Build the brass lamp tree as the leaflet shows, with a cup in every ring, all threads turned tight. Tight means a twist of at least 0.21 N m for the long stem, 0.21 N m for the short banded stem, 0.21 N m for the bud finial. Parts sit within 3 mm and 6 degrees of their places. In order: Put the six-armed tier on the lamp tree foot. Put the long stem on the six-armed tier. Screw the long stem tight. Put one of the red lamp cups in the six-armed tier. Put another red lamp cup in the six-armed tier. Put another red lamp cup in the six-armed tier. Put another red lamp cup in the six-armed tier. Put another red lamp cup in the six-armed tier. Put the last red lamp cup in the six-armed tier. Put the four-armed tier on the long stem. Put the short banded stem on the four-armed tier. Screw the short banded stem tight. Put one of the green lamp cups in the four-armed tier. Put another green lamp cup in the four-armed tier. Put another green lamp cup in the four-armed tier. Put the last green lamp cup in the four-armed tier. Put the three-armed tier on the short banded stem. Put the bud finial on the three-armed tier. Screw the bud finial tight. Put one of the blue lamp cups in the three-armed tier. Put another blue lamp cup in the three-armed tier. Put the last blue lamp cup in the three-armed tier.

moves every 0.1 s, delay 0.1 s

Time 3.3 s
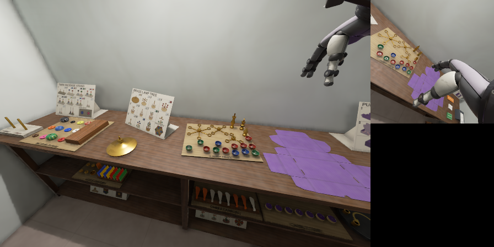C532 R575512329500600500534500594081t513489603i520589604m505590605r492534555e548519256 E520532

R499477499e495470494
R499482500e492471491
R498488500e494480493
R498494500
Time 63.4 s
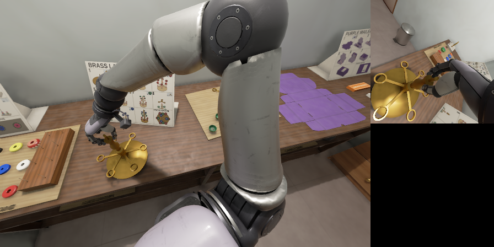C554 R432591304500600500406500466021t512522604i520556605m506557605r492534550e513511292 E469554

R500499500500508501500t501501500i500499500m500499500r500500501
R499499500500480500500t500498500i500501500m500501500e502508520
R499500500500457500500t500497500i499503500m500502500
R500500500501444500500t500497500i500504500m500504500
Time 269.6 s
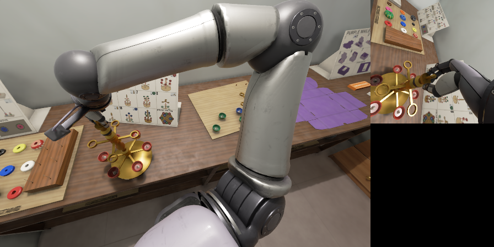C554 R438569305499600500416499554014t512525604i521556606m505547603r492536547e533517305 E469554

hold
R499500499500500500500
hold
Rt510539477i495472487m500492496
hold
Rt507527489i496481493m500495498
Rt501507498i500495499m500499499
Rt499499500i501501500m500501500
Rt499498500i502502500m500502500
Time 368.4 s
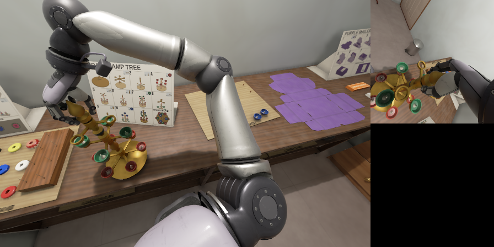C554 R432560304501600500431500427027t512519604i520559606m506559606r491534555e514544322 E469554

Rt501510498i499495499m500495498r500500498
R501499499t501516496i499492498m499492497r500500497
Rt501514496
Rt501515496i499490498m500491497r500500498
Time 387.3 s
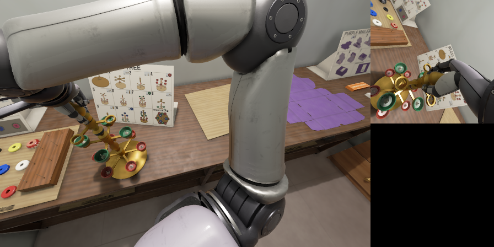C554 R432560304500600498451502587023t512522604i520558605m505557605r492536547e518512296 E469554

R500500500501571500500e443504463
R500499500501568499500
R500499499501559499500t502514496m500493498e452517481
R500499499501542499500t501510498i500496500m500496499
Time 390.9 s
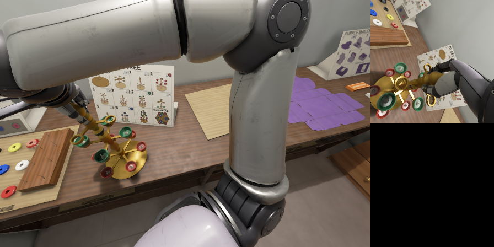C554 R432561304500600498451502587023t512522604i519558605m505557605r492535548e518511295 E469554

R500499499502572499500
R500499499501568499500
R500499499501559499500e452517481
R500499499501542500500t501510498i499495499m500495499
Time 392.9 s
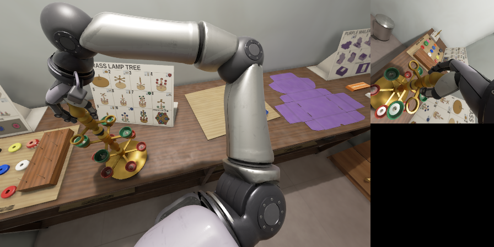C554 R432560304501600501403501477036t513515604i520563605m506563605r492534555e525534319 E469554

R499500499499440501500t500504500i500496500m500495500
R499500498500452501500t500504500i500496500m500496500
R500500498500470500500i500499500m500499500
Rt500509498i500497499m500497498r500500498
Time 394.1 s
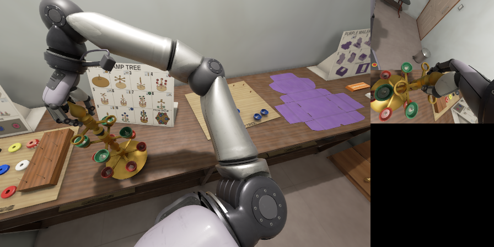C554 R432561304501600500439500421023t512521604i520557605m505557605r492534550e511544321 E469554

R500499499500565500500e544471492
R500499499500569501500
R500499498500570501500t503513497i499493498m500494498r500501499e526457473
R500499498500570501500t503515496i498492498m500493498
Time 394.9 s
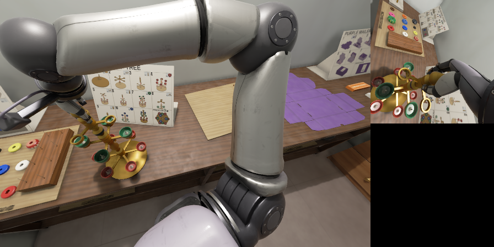C554 R432561303501600499420501560022t512522604i519558605m505557605r492535547e526518306 E469554

R500499499502572500500t503513497r500501499e453478448
R500499500502572500500t503512497i499492498m500493498
R500499500501571499500i499493498m500494498e443500459
R500499499501570499500t502511497m500495498
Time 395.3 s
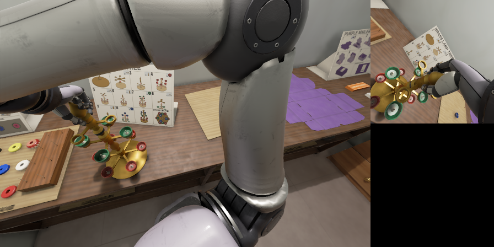C554 R432561304500600499492501600023t513522604i519557605m505556605r492536546e512509289 E469554

R500499499501564500500t501511497e448516477
R500499499501554500500t501510498i500495499m500496499
R500499499501527500500t501505499i500498499m500498499
R500499499500496500500t501500500i500501500m500501500
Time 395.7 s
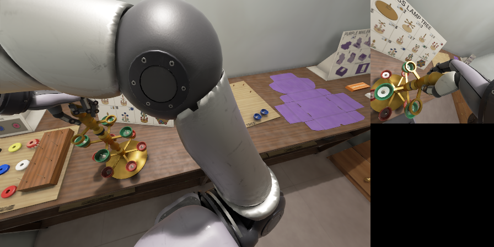C554 R432561304500600500560500580023t512521604i520557605m505557605r492536546e495513279 E469554

R501500499500466500500t501498500i499502500m500501500e526488508
R501499499500446500500t501497500i499503500m500502500
R501499499500435500500t500496500i500504500m500504500e552486526
R500499499500431500500t500494500i500505500m500507500r500499503
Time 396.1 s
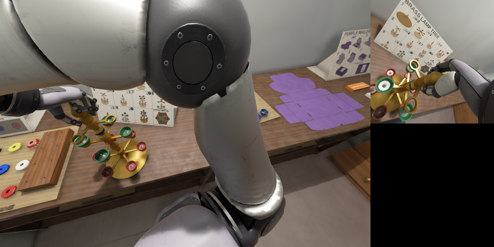C554 R432561304500600500525500597028t513519604i519560605m505559605r492536546e500511281 E469554

R500499499500430500500t500496500i501503500m500505500r500499504e555503543
R500500499500430500500r500499505
R500500499500430501500i500501500r500499505e546525553
R500499499500430501500i500501500m501500500r500499504
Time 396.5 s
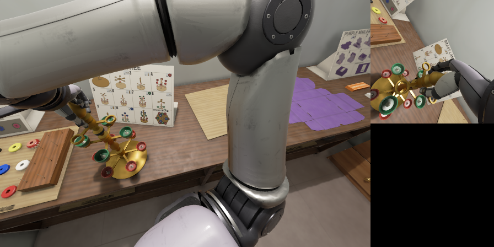C554 R432561304501600500446501584037t513514604i520564605m505564605r492535551e517511294 E469554

R500499500500430501500r500499503e527543553
R500499501500430501500r500499502
R499500501500430501500e500552544
R499500501500430500500t500502500i500499500m500498500r500500501
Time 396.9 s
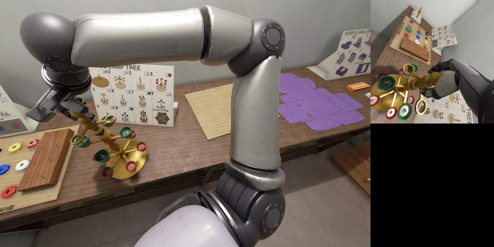C554 R432561303501600500402501517038t513514604i520565605m506564605r492534555e527523311 E469554

R499500500500430500500t500505500i500496500m500495500
R499500500499430500500e460539517
R499500499499436501500t500504500i500496500m500495500
R499500499499445501500t500504500i500496500m500496500
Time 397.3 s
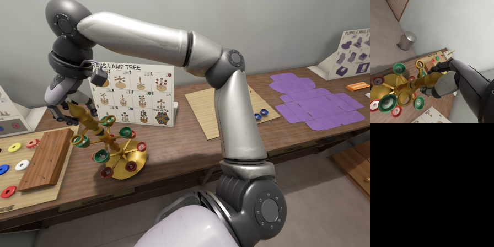C554 R432561304501600501420501440030t513518604i520561605m506560605r492534556e520538321 E469554

R500500498500471501500t500504500i500496500
R500500498500502500500t500501499i500501500m500499499
R501499498500533499500t500506499i500499500m500497499r500500498e526491502
R501499499500554499500t501512497i499496499m500495498
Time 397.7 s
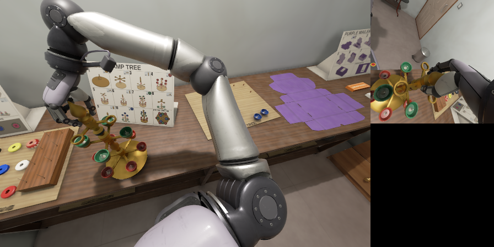C554 R432561304500600500439500421026t513520604i520559605m506558605r492534556e512543321 E469554

R501499498500565500500t502512497r500500497e543471492
R500499498501569501500t503513497i499495499m499493498
R500499497501570501500t504514496i499494498m499492497r500500498e527455472
R500499497500571501500r500500498
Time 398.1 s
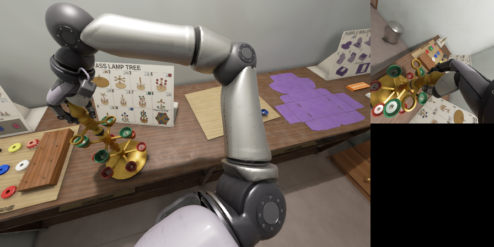C554 R432561304502600500402502483023t511522604i519558605m505558605r492534552e524534319 E469554

R499499498500571501500t505515496i499493499m500490497r500500498e499450455
R500499500501571501500r500500498
R500499501502572501500m499488496r500500498e473459446
R501499502502572501500
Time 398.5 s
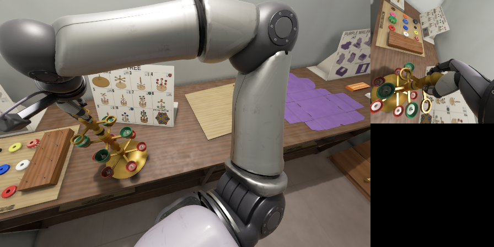C554 R432561303501600499420502560023t509523603i520557605m506559605r492534550e526518306 E469554

R500499500502572501500t509514496r500501498
R499499498502571500500t511513497i499493498m500492498e448489451
R497499497501571500500t512512497m500497499
R496499498501571500500t511510498i499495498m500499500r500501499e441511467
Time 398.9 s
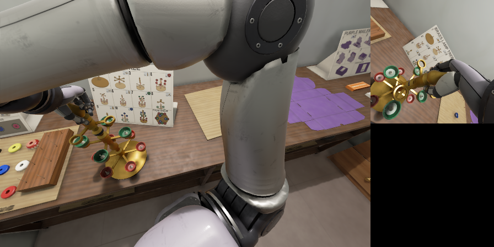C554 R432561304500600499491501600019t508524603i520558605m505552604r492535548e512509288 E469554

R495499498501564500500t510507499i499496499m500501500e446517476
R497501500500498500500t509505499i499498499e502500501
Rt510503500
Rt510505500i500496500m500498500
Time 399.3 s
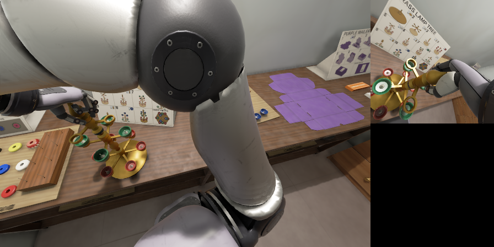C554 R433561304500600499534501594018t506525603i519557605m505553604r492536547e498511280 E469554

R497500501i500494499
hold
Rt508507499
R498500500500500500500t507506499i500496499
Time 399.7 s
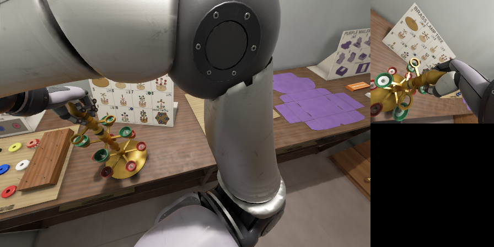C554 R433561304500600499521501598018t509524604i519557605m505552604r492536547e503509282 E469554

Rr500500501
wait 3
R498500500500500500500
hold
hold
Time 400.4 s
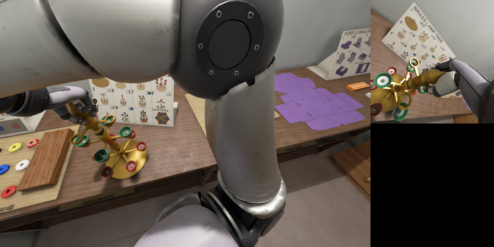C554 R433561304500600500522500598018t510524604i520557605m505551604r492536548e504509282 E469554

R498500500
Rt504503499i499498499
Rt501501500i500499500
Rt500499500i500501500m500501500
Rt500497500i500503500m500503500
Rt501496500i500504500m500505500
Rt502494500i500506500m500509500r500500501
Rt503487500i500510500m500514501r500499504
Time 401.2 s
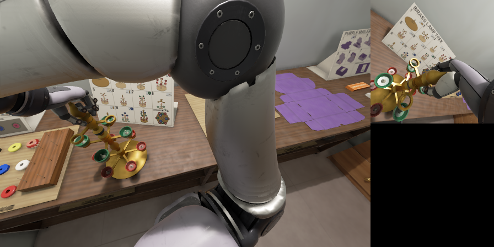C554 R433561304500600500522500598026t509520604i520561605m505555604r492536548e504509282 E469554

Rt503490500i500507500m500512501r500498505
Rt502494500r500499505
hold
Rr500500502
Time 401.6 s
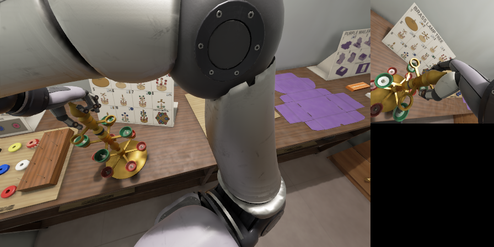C554 R433561304500600500522501598046t512510604i520569605m505568605r492534554e504509282 E469554

Rm500501500
R499500500
R498500500500499500500r500500501
R497500500
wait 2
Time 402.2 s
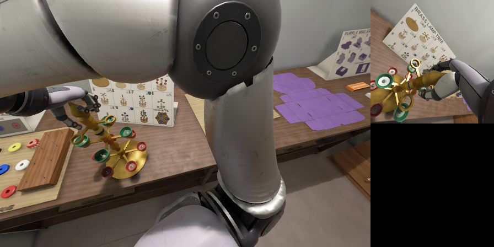C554 R433561304500600499521501598047t512509604i520569605m505569605r492534556e504509282 E469554

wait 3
R499500500
hold
hold
R500500500
hold
hold
R499500499501500500500
R497500499
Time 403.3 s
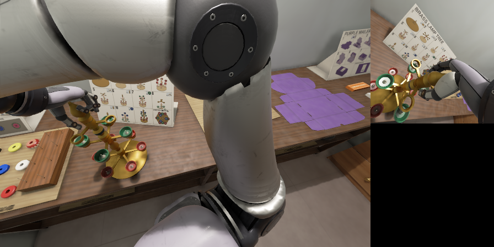C554 R432561304500600499521501598047t512509604i520569605m505569605r492534556e504509282 E469554

R497499499
R498498499
hold
hold
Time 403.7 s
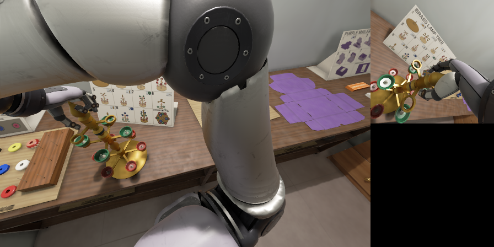C554 R432561304500600500521500598047t512509604i520569605m505569605r492534556e503510281 E469554

hold
R500499500500498500500t500505500i500496500m500496500
R500499500500487499500i500498500m500499500
R500499500500473499500t501510500i500495500m500496500r500500498
R500499500500456500500t500502500i500499500m500499500r500499500e535498525
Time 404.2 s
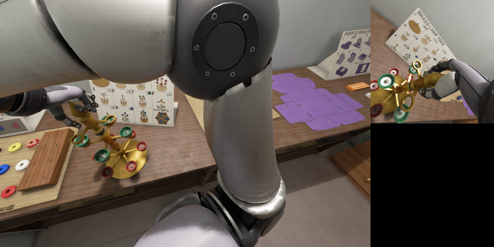C554 R432561304500600500513500599041t512513604i520566605m505567605r492534556e504509282 E469554

R501499500500444500500t501507500i500495500m500495500r500500499
R501500499500436500500t500497500i500500501m500499500r500500501e548512546
R500500499500434500500i500501500
R500500499500433500500
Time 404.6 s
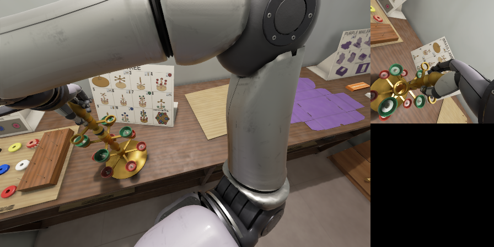C554 R432561304501600500450500587034t513517604i520564606m505564605r492534555e516510292 E469554

R500499500499433500500e529539552
R500499500499433500500
R500499501499433501500
R499500501500433501500e493549539
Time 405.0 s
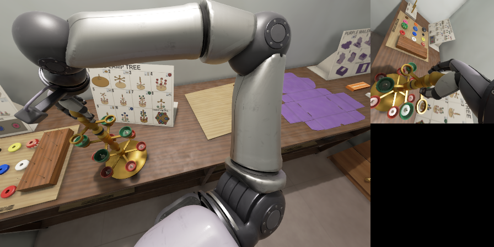C554 R432560304502600500403501526038t513514604i520565605m505564605r492534556e527521309 E469554

R499500500500433501500t500504500i500496500m500496500
R499500500500433500500t500505500i500495500
R499500499499433500500m500496500e458534513
R499499499499440500500t500504500i500495500m500496500
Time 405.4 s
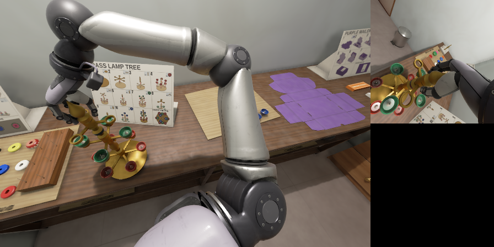C554 R432560304501600501413501450031t513517604i520561605m505561605r492534556e522536320 E469554

R499500498499453501500t500503500i500496500m500496500
R500500498500479501500t500503500i500501500
R501500499500506500500t500501500i500499500m501500500
R501499499501530500500t500507498i499496499m500498499r500500498e524492502
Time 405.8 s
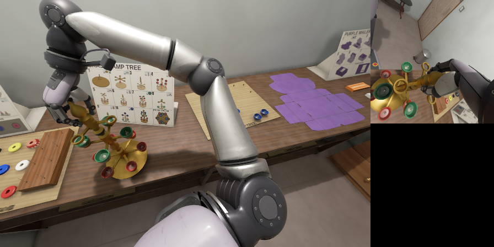C554 R432561304500600500445500416026t513520604i520560605m505558605r492534556e511543321 E469554

R501499499501544500500t501513497i499492498m500495498
R500499499500551500500t501514496i499492498m499493497r500500497
R500499499500554501500e534474490
R500499499500554501500t505514496i499491498m500492498r500500498
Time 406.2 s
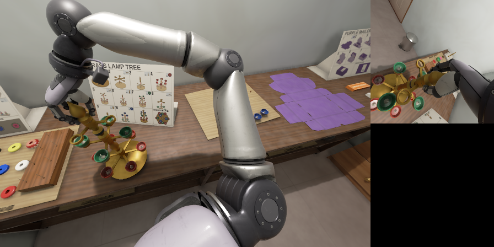C554 R432561304501600500412501452022t509523603i520558605m505557604r492534553e520538321 E469554

R500499498500553501500r500500498
R500498498500547501500t509513497m500494499r500500498
R501498496501539501500t510513497i498491498m500496499r500500498e507471478
R501498495501525501500
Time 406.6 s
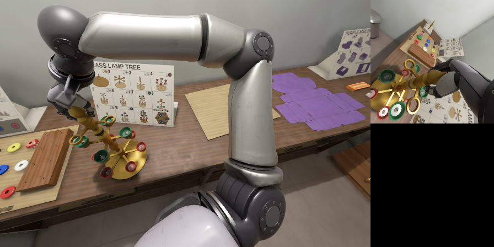C554 R432561305501600500400501509017t506525603i521558605m505553604r492534551e528527314 E469554

Rt513509498i498493498m500499500r500500498
R499499496500505500500t512506499i498494499m499500500
Rt510503500i499495499m500501500r500501498
Rt507502500i499496499m500502500
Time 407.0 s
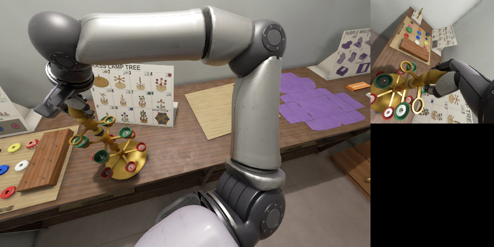C554 R432561305500600500403500525019t509524603i520558605m505554604r492534549e528523311 E469554

Rt506502500m500502501r500501500
R498499494t507513496i499490497m500497499r500501501
R498498492t508527489i499484495m500489495
R497498491500503500500t510539479i498477492m500482491
R497498491500511500500i498477491m499484492r500500499
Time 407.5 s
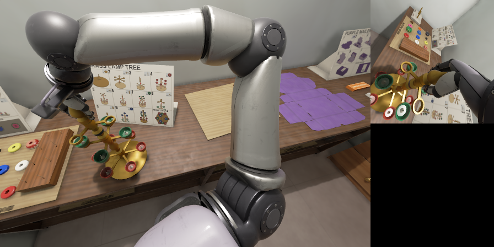C554 R432561304500600500403500526020t510523604i519558605m505553604r492535548e528523310 E469554

R497498491501518500500t511539479i497476491m498483492
R497498491501523500500t512539478r500501499
R497498492500525500500
R497498493500526500500m504489494e491484480
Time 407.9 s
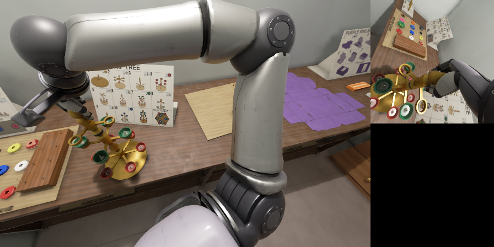C554 R431561304501600500409500542015t506526603i515557605m501549603r492536548e527519306 E469554

R499499497500497500500
R498499496500494500500t515536478i503473489m503489495r500500499
R498500497500493500500t512530482i503469487m500496500
Rt510528484i501470488m499492497
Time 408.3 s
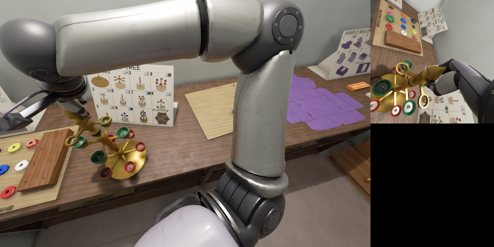C554 R432561304500600500414500551003t511535601i515558605m505542599r492536547e526517304 E469554

Rt506526483i497479491m498490495
Rt505526483m499488495
Ri497485493
Rt505527482m498488494
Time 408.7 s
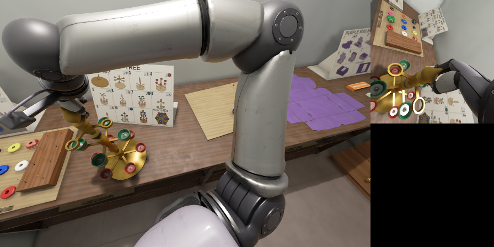C554 R432561305500600500414500551000t513539600i519543603m506542601r492536547e526517304 E469554

Rt506528481m499488494
R499499496500500500500t506529481i496485493
Ri496485492m499487493
Rt506530480
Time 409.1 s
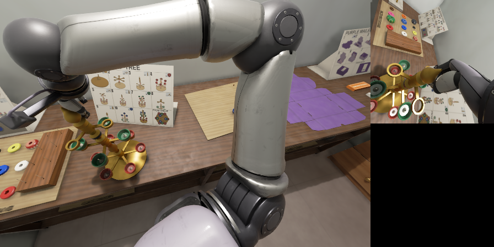C554 R432561305500600500414500551000t513539601i519542603m505541601r492536547e527517304 E469554

R497499494i496484491m498486492
Rm499486492
Rt506530479
Rt506529481i497485492m499487493
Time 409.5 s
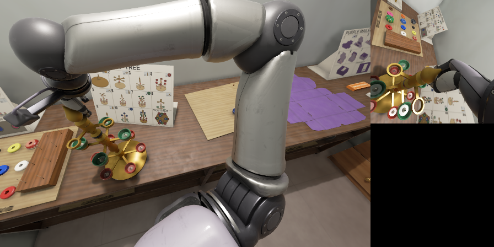C554 R432561306499600500414499552000t512539601i519542603m505541602r492536547e527518304 E469554

Rt503514492i500498498m500500499r500499503
Rt500487502i502516502m500518504r500498506
Rt500469503i502523502m500527504r500499506
Rt501465503i501521502r500498506
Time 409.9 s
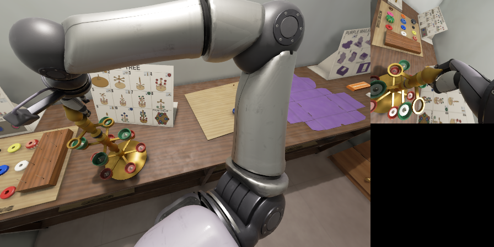C554 R432561306499600499414500551001t510536601i520550605m505550604r492535551e527518304 E469554

Rt505470500i500515500m500514500r500499504
Rt503487499m500506500
Rt501499500i500503500m500502500
R500500500t500505501
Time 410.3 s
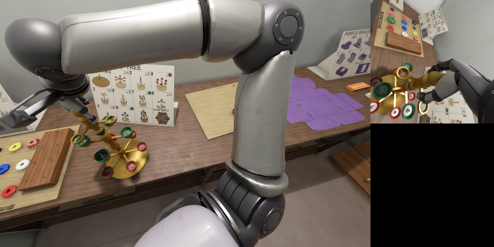C554 R432561305500600500414500551054t513503603i520569605m505569606r492534555e527517305 E469554

R499500497t500506501i499499500m501499500
R498499495501499499500
hold
R499499497
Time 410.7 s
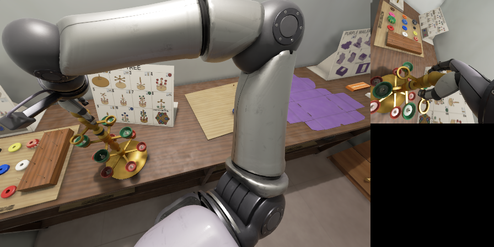C554 R432561304500600500414500551047t513509604i520569606m506569606r492534555e527517305 E469554

hold
R500500499
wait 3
R500500499499500501500
R500499499
R500499499499501500500
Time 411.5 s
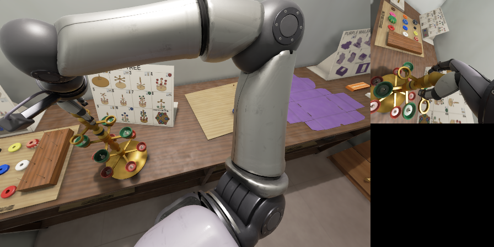C554 R432561304500600500414500550047t513509605i520569606m506569606r492534555e527517305 E469554

hold
R499499499500501500500
hold
hold
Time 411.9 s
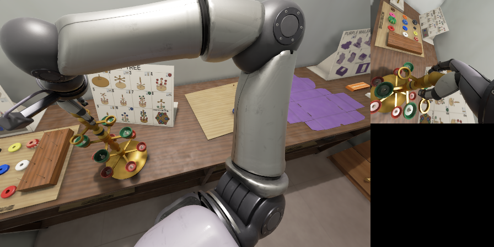C554 R432561304500600500414500551047t513509605i520569606m506569606r492534555e527517305 E469554

Rt500501500i500499500m500498500
Rt500502500
Rt501515498i500493499m499492498r500500499
Rt500504500i500497500m500497500r499500500
Rt500513498i500493499m500492498r500500499
Rt499496500i500501500m500502500r500500501
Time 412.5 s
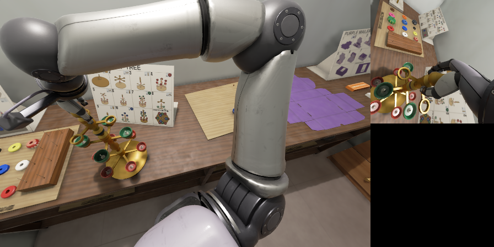C554 R432561304500600500414500551033t513518604i520564605m505563605r492534555e527517305 E469554

Rm500502500
R499500499500491500500t499493501m500504501
R499500499500478500500t500497501
R500500499500461500500e505528529
